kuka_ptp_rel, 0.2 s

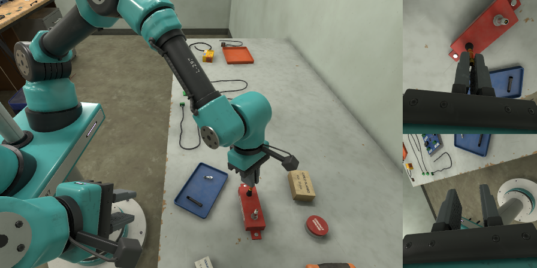R joints 24 11 137 -125 -34 -69, 476 -281 211, 34 63 -70, 2 -75 -66, 30. L joints -29 61 77 -21 39 -1, 724 -113 88, 19 -18 -97, -69 -72 0, 6. Camera 623 -451 565, -6 71 -70, 100 10 2

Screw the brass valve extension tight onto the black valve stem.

L: PTP_REL {A1 0.89, A2 0.94, A3 -3.92, A4 6.78, A5 3.75, A6 -21.92}
L: GRIP(0.0)
